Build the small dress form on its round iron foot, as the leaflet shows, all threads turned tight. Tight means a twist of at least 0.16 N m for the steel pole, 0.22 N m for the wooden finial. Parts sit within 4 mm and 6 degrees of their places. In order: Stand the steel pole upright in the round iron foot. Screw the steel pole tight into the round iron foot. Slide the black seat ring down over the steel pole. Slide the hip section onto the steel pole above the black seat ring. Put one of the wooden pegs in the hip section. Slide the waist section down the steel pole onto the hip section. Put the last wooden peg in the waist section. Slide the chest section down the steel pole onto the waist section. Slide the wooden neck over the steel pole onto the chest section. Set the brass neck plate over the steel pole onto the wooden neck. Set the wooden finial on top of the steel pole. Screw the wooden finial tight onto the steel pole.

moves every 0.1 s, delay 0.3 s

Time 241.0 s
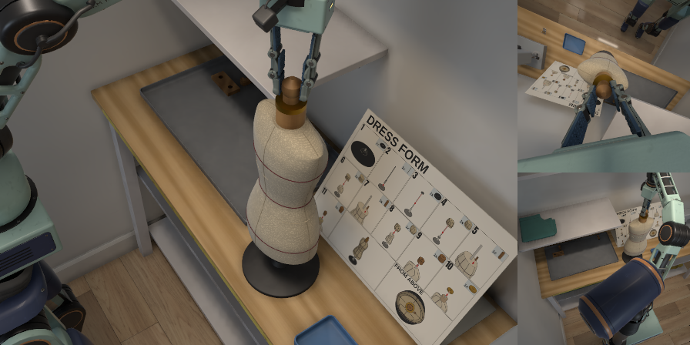C549 R513664434501600500408500539031e432610404

R500500500500499500517
hold
R500500500500500500500
hold
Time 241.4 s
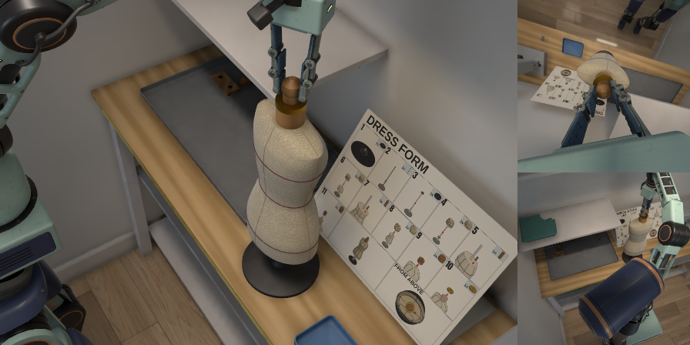C549 R513664434501600500410500544031e432610404

R500500500500488500500
R500500500500466500500
R500500500500450500500
R500500500500446500500e506506488
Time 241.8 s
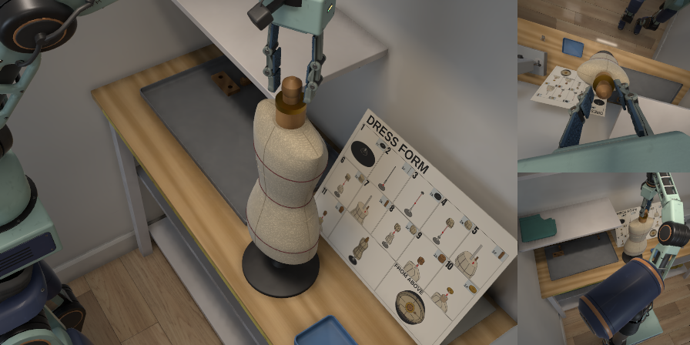C549 R513664434501600500409500541048e432610404

R500500500500446500500
R500500499500445500500
R500501500500446500500
R500500501500447500500
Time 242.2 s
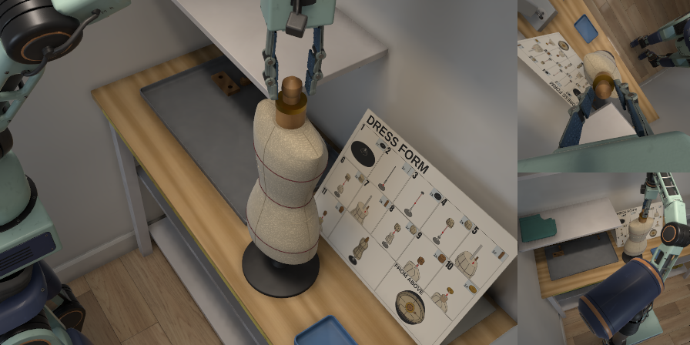C549 R513664434501600500405501470048e433612401

R500500500500446500500
R500500500500446500500
R500501500500446500500e508511489
R500500500500445500500
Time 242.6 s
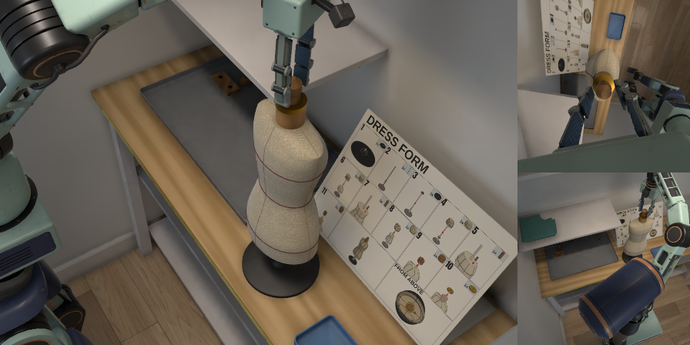C549 R513664434501600500457500410048e436615397

R500500499500445500500
R500500500500446500500
R500501501500446500500
R500500501500445500500
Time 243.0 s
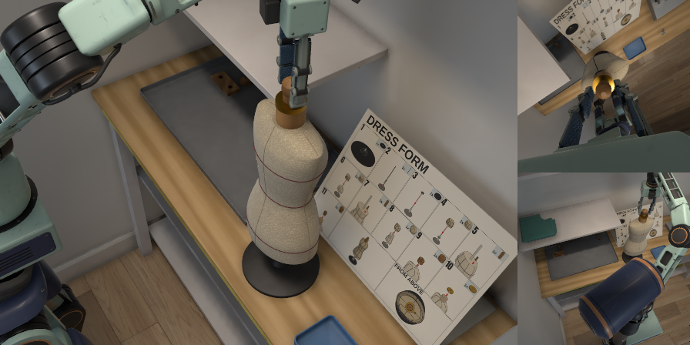C549 R513664433501600500538500407048e439619393

R500500500500446500500
R500500500500446500500e505507497
R500501499500446500500
R500500500500446500500e501501500
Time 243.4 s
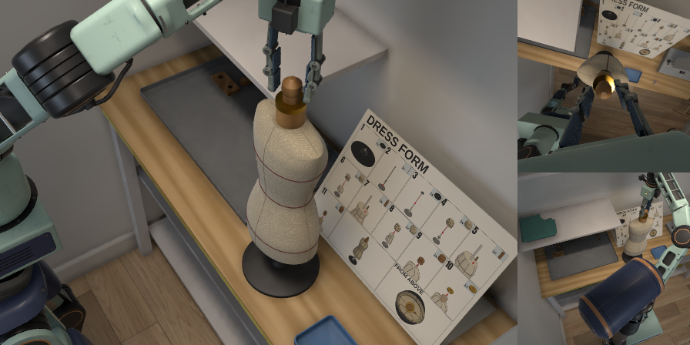C549 R513664434501600500593499464048e442623390

R501500500500446500500e500498501
R500499501500446500500e499497502
R500501500500445500500
R500500500500446500500e500501500
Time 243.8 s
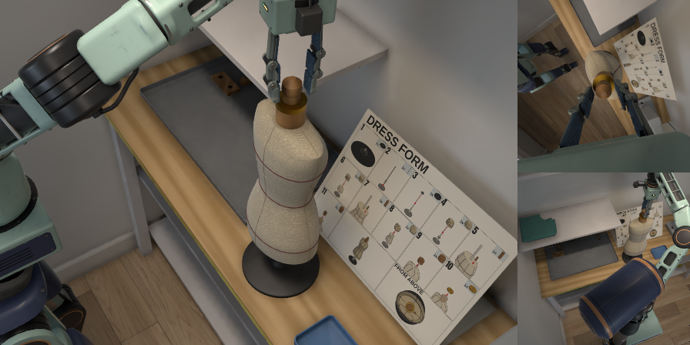C549 R513664433501600500590499544048e444625388

R500500500499446500500
R500499500499446500500
R500501500500458500500
R501501500500480500500
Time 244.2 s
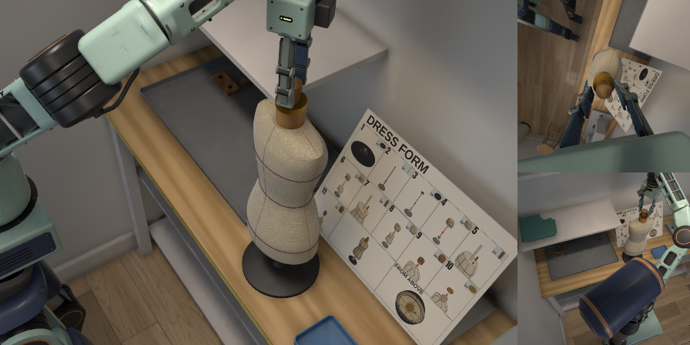C549 R513664433500600500529500596048e444625388

hold
R499499501500500500500
R500500500
R500500499500500500460
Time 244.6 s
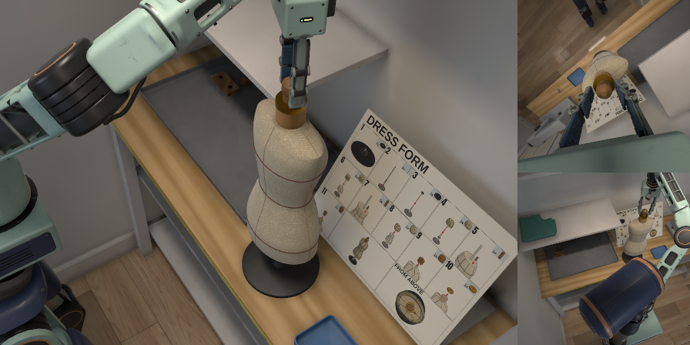C549 R513664433500600500480500598048e446628387

R500500500500500500460
R500500500500500500460
R500500500500500500460
R500500500500500500467
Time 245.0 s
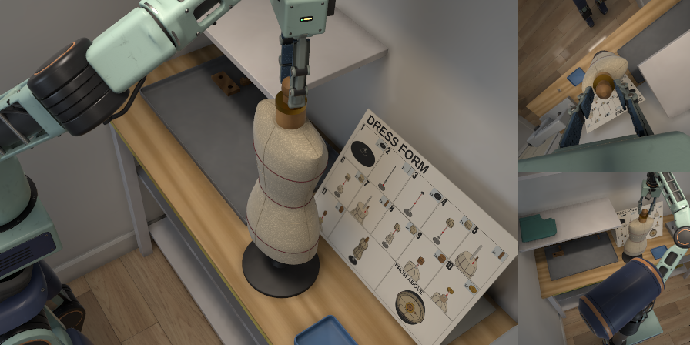C549 R513664433500600500480500598047e446628387

hold
hold
hold
R500500500500512500500
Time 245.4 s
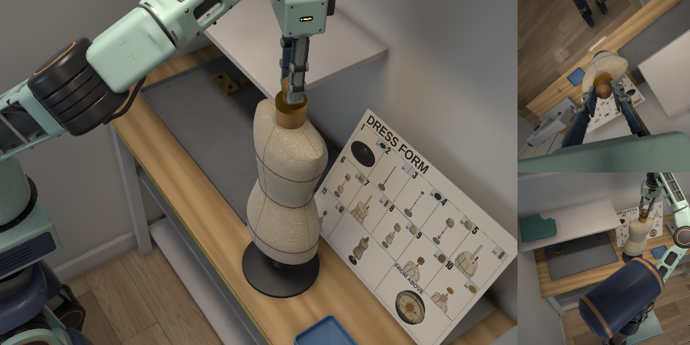C549 R513664434500600500480500598032e446628387

R500500500500533500500
R500500500500547500500
R500500500500551500500
R500500500500552500500
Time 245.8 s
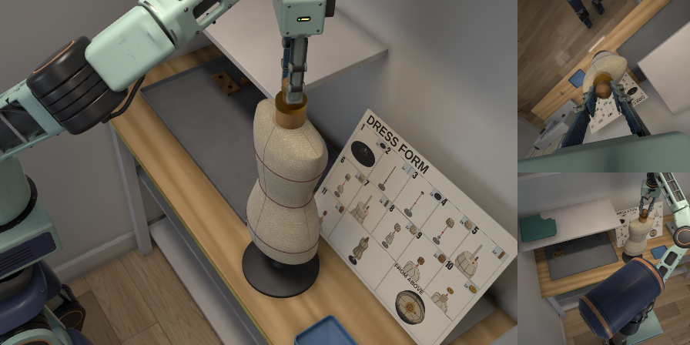C549 R513664434500600500494500600031e446627388

R500500500500551500500
R500500500500551500500
R500500500500551500500
R500500500500552500500
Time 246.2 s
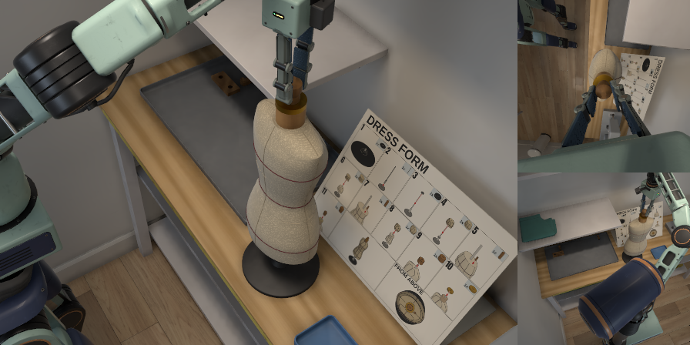C549 R513664434500600500566500575031e442623390

R500500500500552500500
R500500500500552500500
R500500500500552500500
R500500500500551500500
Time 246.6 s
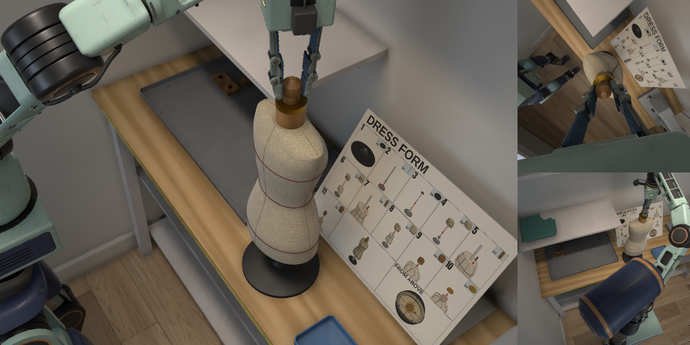C549 R513664434500600500600500508031e439619393

R500500500500552500500
R500500500500552500500
R500500500500551500500
R500500500500552501500
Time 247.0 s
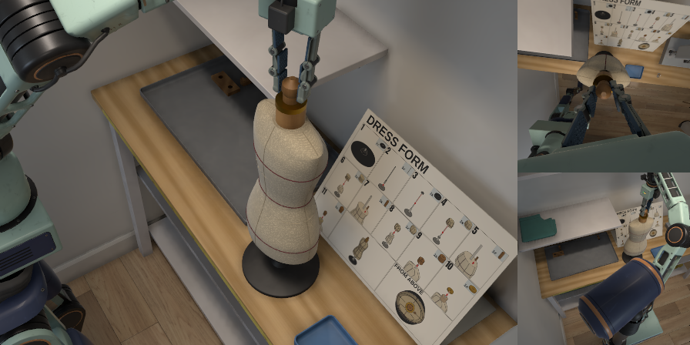C549 R513664434501600500576500435031e436615396

R500500500500552501500
R500500500500551500500
R500500500500551500500e498498503
R500500500500552500500
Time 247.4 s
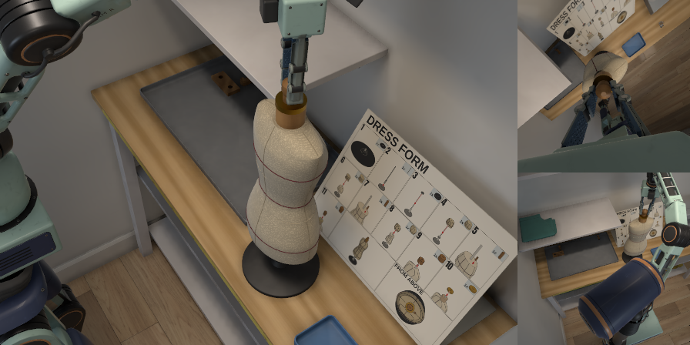C549 R513664434501600500507500400031e433612400

R500500499500552500500e500501499
R500500500500546500500
R500500499500537500500
R500500500500530500500e501500498
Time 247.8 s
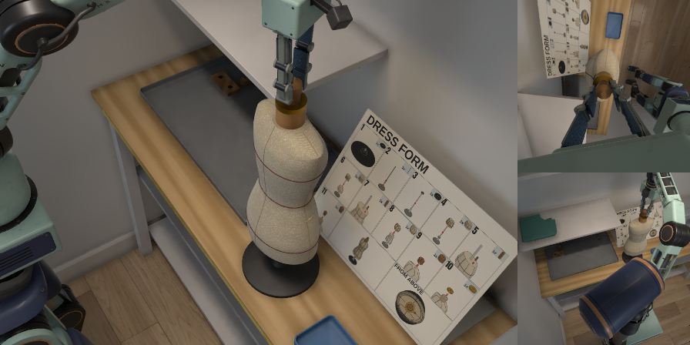C549 R513664434501600500435501424031e432611403

R500500500500528500500
R500500499500528500500
R500500500500528500500e501501499
R500500500500528500500
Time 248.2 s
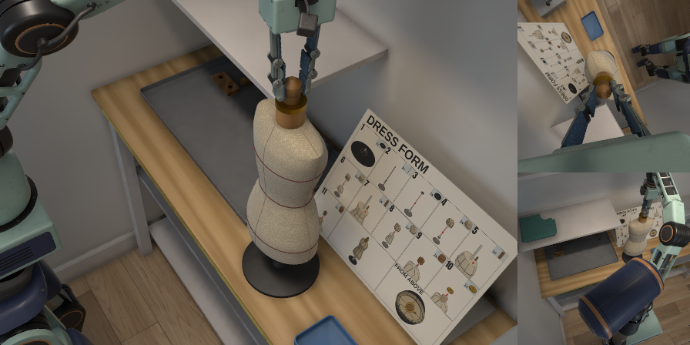C549 R513664434501600500405501468031e432611403

R500500499500529500500e500500500
R500500500500529500500
R500500499500529500500
R500500500500523500500
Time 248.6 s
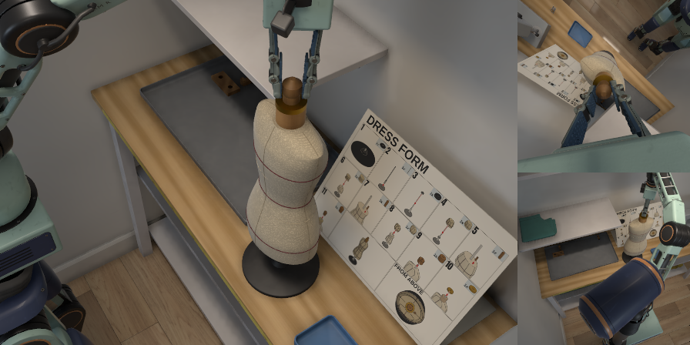C549 R513664434501600500400501508031e432611403

R500500501500512500500
hold
hold
R500500500500501500524
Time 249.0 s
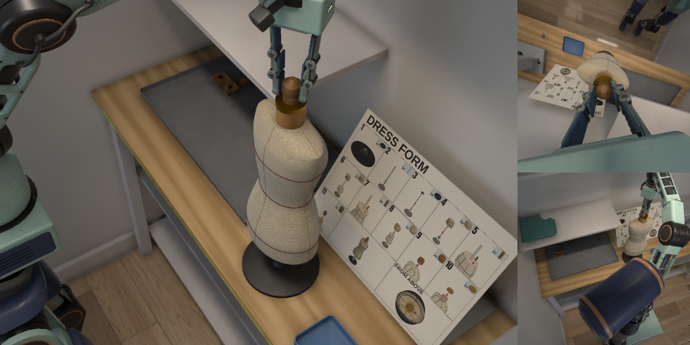C549 R513664434501600500409501541032e432610404

hold
hold
hold
hold
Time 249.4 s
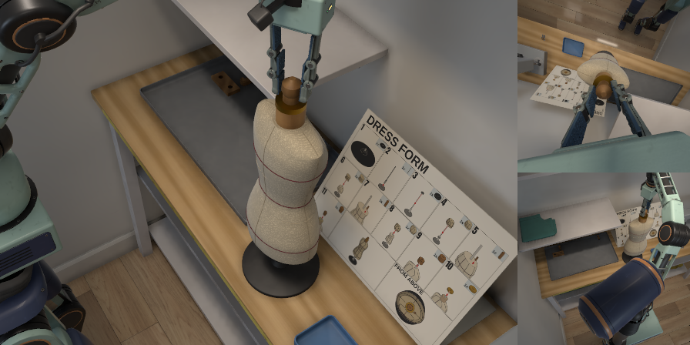C549 R513664434501600500409501542038e432610404

hold
R500498500
R499488500499500497500
R497477502497500494500
R490474505494500490500
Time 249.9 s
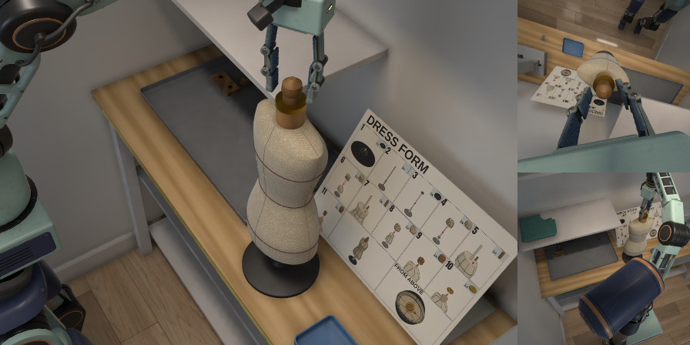C549 R513664434501600500410501543056e432610404

R485478508492500486500
R482483510491500484500
R480487511491500484500
R481489511492500484500
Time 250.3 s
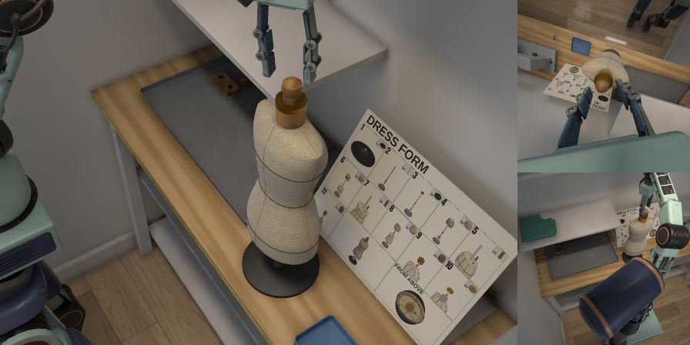C549 R510655435512599494411514543056e425606407

R482490510492500485500
R486492508493500489500
R491495505496500493500
R496498501498500497500
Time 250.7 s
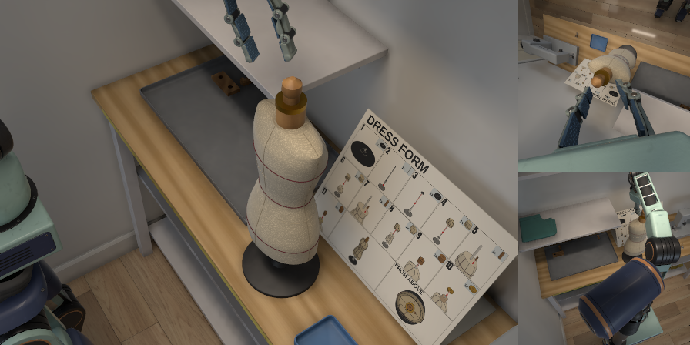C549 R502650440536591481417541539056e400597416

R498499500
R500500501500500500500
hold
hold
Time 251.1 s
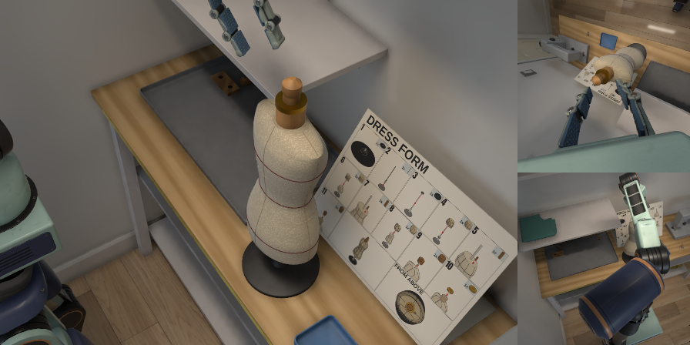C549 R498648441545586476422551537056e387595423

hold
hold
hold
hold
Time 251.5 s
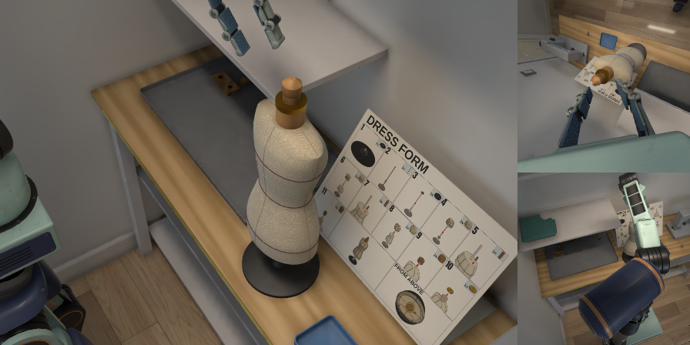C549 R498648442545586476422551537056e387595423

hold
hold
hold
hold
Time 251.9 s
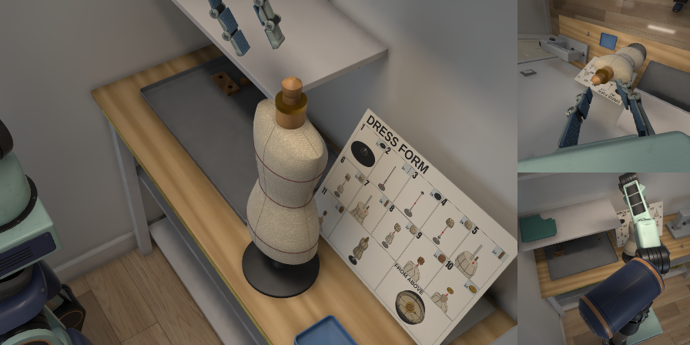C549 R498648442545586476422551537056e387595423

done
